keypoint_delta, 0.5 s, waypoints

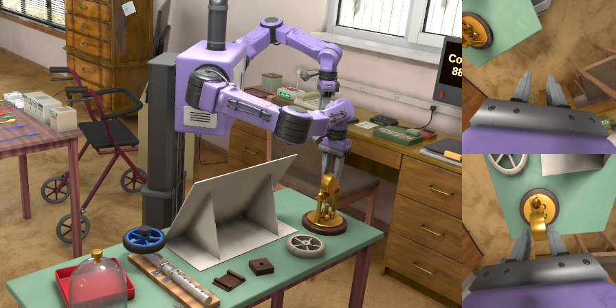R 378 686 1701, 1 100 0, -72 0 70, 36. L 386 565 2016, 1 100 1, -5 -1 100, 32. Base. Camera 884, 2 35 94, 100 -6 0

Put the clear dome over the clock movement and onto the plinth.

R454414432511501518498500502 L499500500 B500500500
